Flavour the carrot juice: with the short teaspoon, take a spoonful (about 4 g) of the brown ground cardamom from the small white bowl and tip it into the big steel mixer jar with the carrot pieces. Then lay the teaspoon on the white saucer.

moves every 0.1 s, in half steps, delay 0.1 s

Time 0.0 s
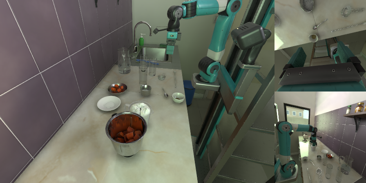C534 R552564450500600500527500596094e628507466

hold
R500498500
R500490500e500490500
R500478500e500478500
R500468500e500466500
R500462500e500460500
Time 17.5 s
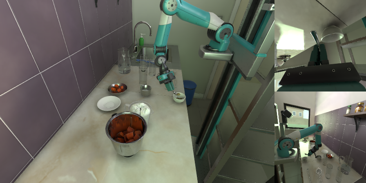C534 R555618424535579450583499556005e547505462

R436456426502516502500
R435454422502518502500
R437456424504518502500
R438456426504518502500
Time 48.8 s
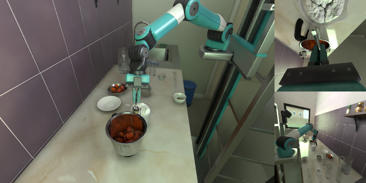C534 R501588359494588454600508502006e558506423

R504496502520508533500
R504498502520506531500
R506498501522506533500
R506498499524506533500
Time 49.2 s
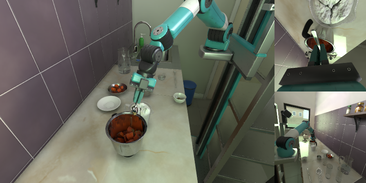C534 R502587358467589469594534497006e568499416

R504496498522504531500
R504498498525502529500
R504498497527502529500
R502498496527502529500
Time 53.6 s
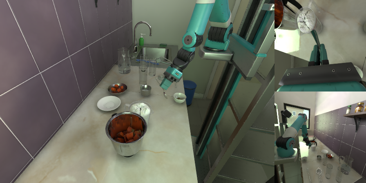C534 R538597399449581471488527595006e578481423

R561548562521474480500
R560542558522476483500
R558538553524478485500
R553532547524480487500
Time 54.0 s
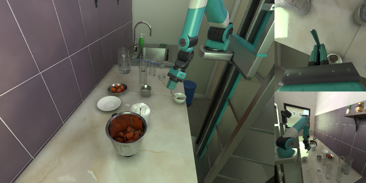C534 R551607412466591475473516595006e572484427

R536522533517484492500
R524514521513490495500
R513506512
R507502505502498500500
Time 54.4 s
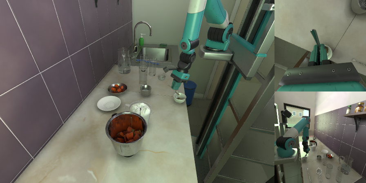C534 R560612420474595484462505592006e570486425

hold
hold
hold
R498512502497500506500
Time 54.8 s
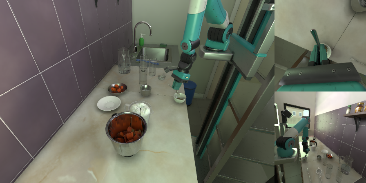C534 R561613421475596485461504592006e570487425

R500524502496500514500
R502536504494502519500
R502540504491500523500
R505532507493500523500
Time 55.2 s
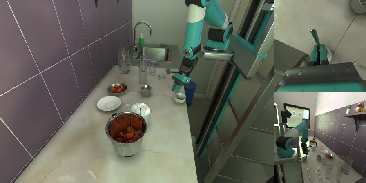C534 R561617421466592482461504592006e567494420

R509518505494500519500
R510510503
R505508505
R507506507502500496500
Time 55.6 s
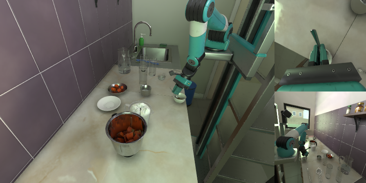C534 R562623422455586478461503592006e567507410

R505506509505500491500
R507504509506500487500
R507504507506500487500
R503504506505508491500
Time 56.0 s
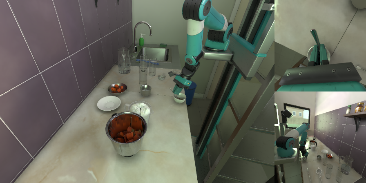C534 R564624424461590481461502592006e565506413

R500502504505518493500
R500502504505526495500
R499502506507532495500
R497502508507536493500
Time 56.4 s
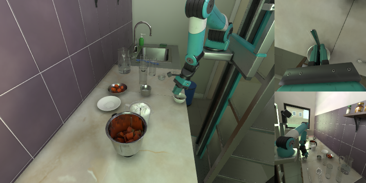C534 R564625425464593490476501597006e567504412

R497502508507536493500
R499502508507536493500
R499502506507536493500
R499504508507534493500
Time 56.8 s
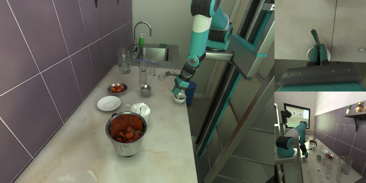C534 R563625427468595505504496600006e571502409

R501502508505536493500
R501502508505536493500
R501504508505534491500
R503504510505536491500
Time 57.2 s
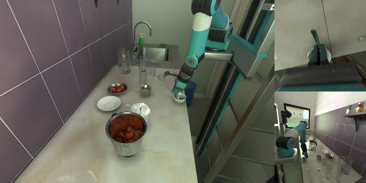C534 R563626429477596517530491595006e572501409

R503502510503536492500
R503502508503534492500
R503504506503532492500
R505504505501526490500
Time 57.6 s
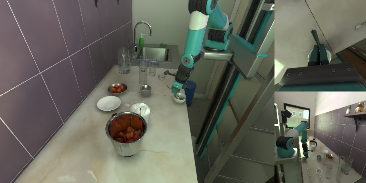C534 R564626431489597524553486583006e570501412

R504504500499516492500
R505504495497510492500
R503504488495506491500
R500502486
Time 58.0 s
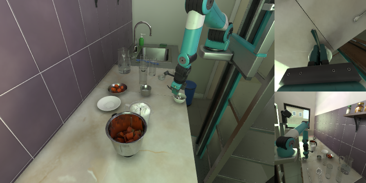C534 R565627430499597524562482576006e567501415

R498500482502498498500
R496500481502496498500
R494500483500494496500
R495500489497490494500
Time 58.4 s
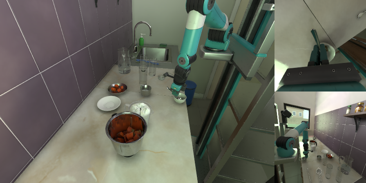C534 R565627427501597524560481577006e568501414

R497500490491484493500
R497500492485478488500
R497500490482474486500
R495502489482474484500
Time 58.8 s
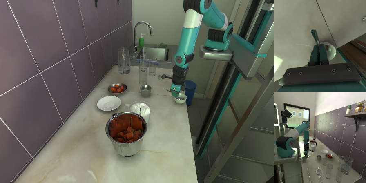C534 R564627424505599516548483586006e566500416

R497502490482474480500
R497500490481476476500
R495500491481480476500
R497500494483486472500
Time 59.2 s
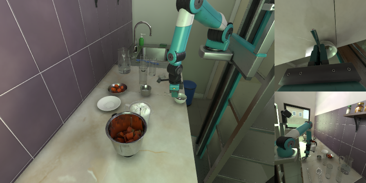C534 R563628422519598504528490596006e560501424

R498498498485494470500
R498494502483498472500
R498490504483498474500
R493488507487498472500
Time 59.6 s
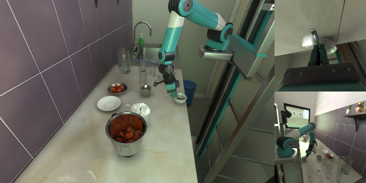C534 R562627422540592494522497598006e554504433

R489488509491500473500
R489492509493500477500
R493494507496500485500
R498496504499500492500
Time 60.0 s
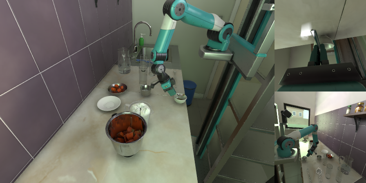C534 R560625424556582488521500598006e549508441

hold
hold
hold
hold
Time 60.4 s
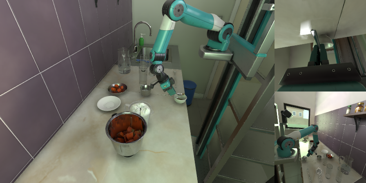C534 R560624424558581488521500598006e548509442

hold
R489494491500506500500
R476486479500514500500
R462476465500522502500
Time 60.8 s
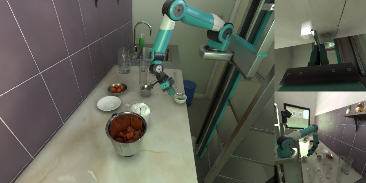C534 R558623422557581486524500597006e548509442

R451468452500528502500
R442462445500532504500
R438458442502536504500
R441456440502536502500
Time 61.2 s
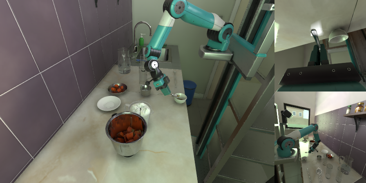C534 R547616412551582475545500589006e549507443

R439454438502538502500
R441454440502538504500
R443454441502536504500
R445456439502536502500
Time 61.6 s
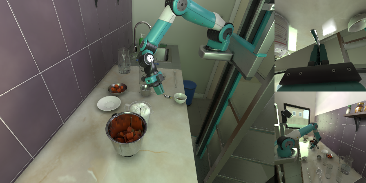C534 R534606398540584463568500573006e551504441

R445458439502536502500
R445462439502536502500
R445462437502538502500
R447466435502536502500
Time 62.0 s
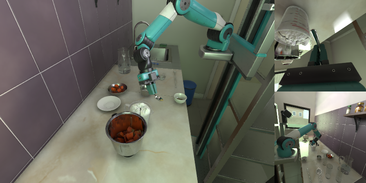C534 R522597385527585455585500552006e553503438

R445470435504536502500
R445476435504538502500
R448478433504538502500
R449484435504536502500
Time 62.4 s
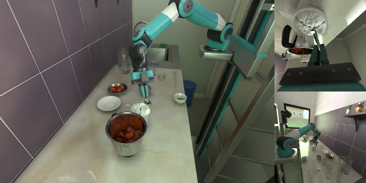C534 R510590370513587452596500526006e554505432

R453490438503534504500
R467494456506528515500
R483496476511522526500
R497496492515516530500
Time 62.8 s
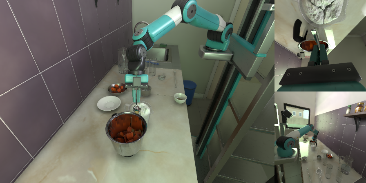C534 R501588359496589454600507504006e556509424

R502498498518512532500
R506496501520508533500
R506496501520506533500
R506498503520506531500
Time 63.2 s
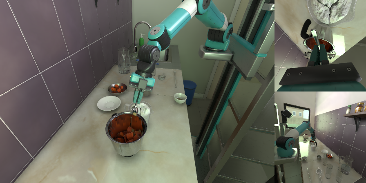C534 R502587358471590467595530497006e565501417

R506496501522506531500
R506496499523504529500
R504498497525504529500
R504500497525502529500
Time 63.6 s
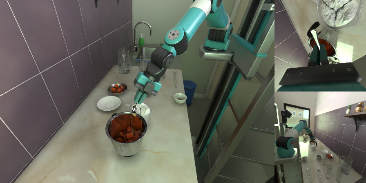C534 R503586357450585483586551500006e573499410

R504498497525502527500
R502496496525502527500
R503498494527500527500
R503498494527498525500
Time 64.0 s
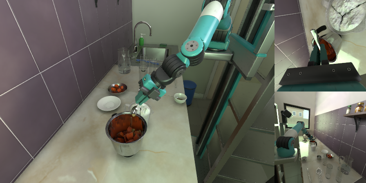C534 R503586356433574498574567510006e580503401

R503498494529498524500
R501498494530496522500
R501498492530494522500
R499498492530494522500
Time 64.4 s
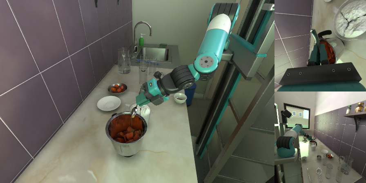C534 R503585355421560511561574528006e585513394

R499500492530494520500
R499500494530492518500
R499498492530490516500
R497498492533488514500
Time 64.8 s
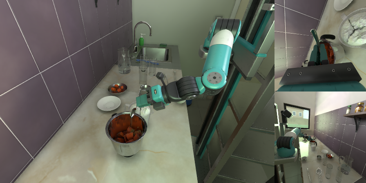C534 R503585353413545519548573549006e588525388

R497498492533488514500
R495498491529488512500
R495498491527488507500
R495500491526488505500
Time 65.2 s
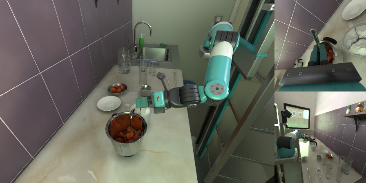C534 R502584351407532520536563569006e589536386

R495500493522488505500
R496500498514492504500
R500500500
hold
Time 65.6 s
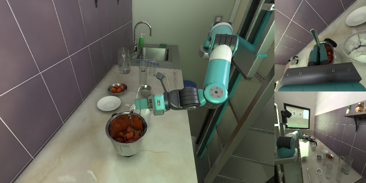C534 R501584350405527517529554579006e590539386

hold
hold
hold
R495496507494504499500
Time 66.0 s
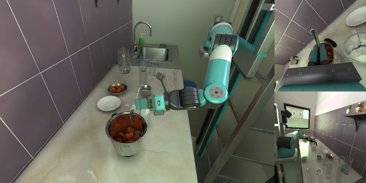C534 R502584350405527517530554579006e590539386

R490490519490508497500
R482484532485514494500
R477482542477518493500
R472486547473520491500
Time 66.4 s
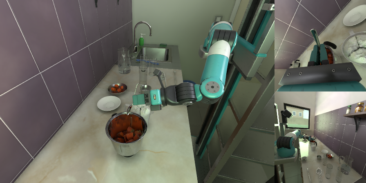C534 R499582355408532522537560571006e588535387

R472492549473520489500
R472498551471520488500
R474504551471520488500
R474512547473520487500
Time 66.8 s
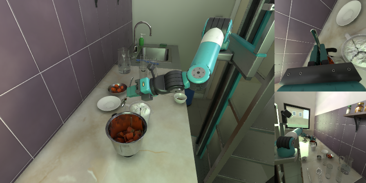C534 R492581366414544527552570550006e582525392

R472518545473520487500
R472522547471520486500
R474524545471518486500
R477528544471518486500
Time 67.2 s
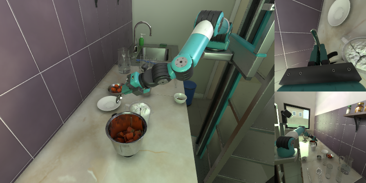C534 R486585377424558529565572526006e575519398

R475530543471518486500
R474534545471518486500
R475536543469516486500
R477538544470516484500
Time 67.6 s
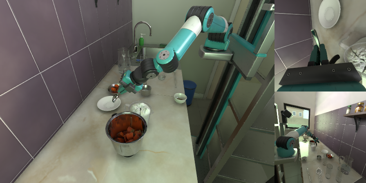C534 R481592386434571524574568501006e567516406

R477540544472516484500
R477540540471516486500
R477540540472516484500
R477540542470516484500
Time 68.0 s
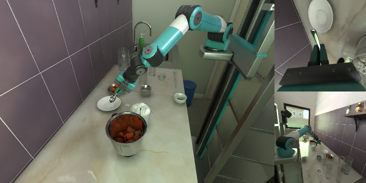C534 R476601395446583515579556477006e559515415

R475540539470516484500
R477540540472516484500
R477540540472514484500
R477538540469514486500
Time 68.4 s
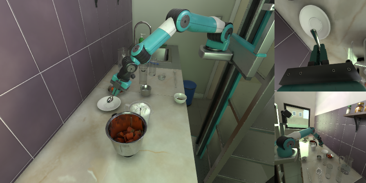C534 R471610404457590502581539456006e551519426

R477540540469514486500
R477536538469514486500
R478536536470514484500
R479538538470514484500
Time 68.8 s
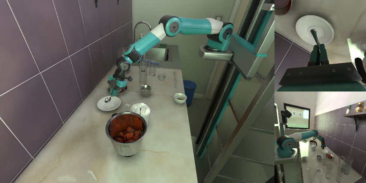C534 R465619413467593484578518440006e545527439

R480540534473514487500
R485544522481510492500
R493550511490504497500
R498538504
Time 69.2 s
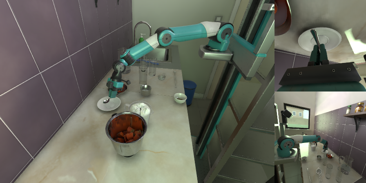C534 R462628419473592471574500432006e541543450

R500526502
R500514500500500500500
hold
hold
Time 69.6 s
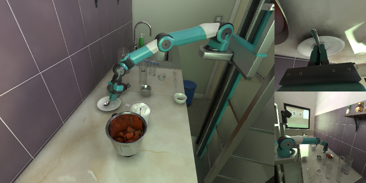C534 R462633419473592470574500432006e541551451

hold
hold
R500498500500500500518
hold
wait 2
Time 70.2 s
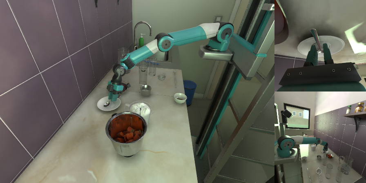C534 R462633419473592470574500432024e541551451

R500498500
R500488500
R502472500500500500509
R508452503
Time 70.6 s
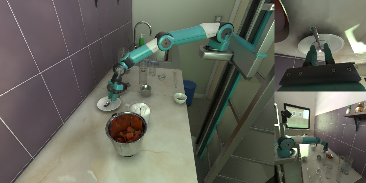C534 R462631419473592470574500432024e541549451

R515434508500500500525
R523426513
R529434514500500500508
R525448511
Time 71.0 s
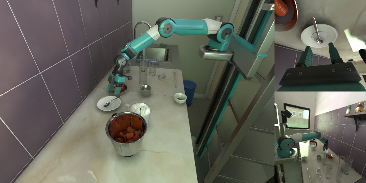C534 R465617421472591470573500432057e541531452

R517464508
R507484505500500498500
R502494502
hold
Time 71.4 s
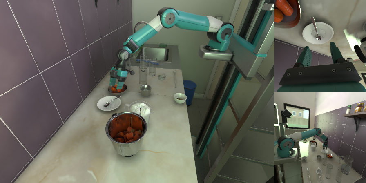C534 R469611423473591470573500432057e543519452

hold
hold
hold
hold
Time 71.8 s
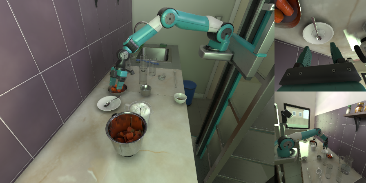C534 R468611423473592470573500432057e543519453

hold
hold
hold
hold
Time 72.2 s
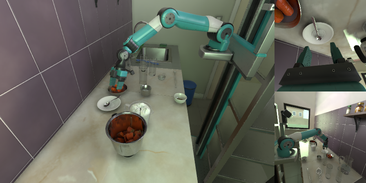C534 R468611423473592470573500432057e543519453

done
